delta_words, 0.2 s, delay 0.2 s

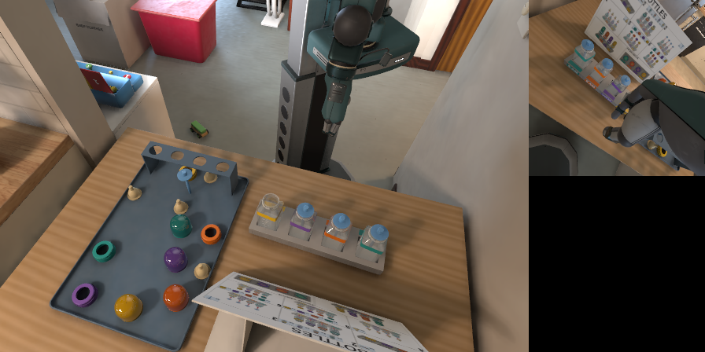R 182 564 582, 11 95 29, -33 31 -89, 9, tips 15 30 124, 16 64 125, 6 44 75. Base. Camera 812, 1 80 60, 100 -2 0

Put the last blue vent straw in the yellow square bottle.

R left 106 down 20 near 10 tipnear 6 cw 13 tipleft 3 open 1t500500500i500501500m500500499 B500500500
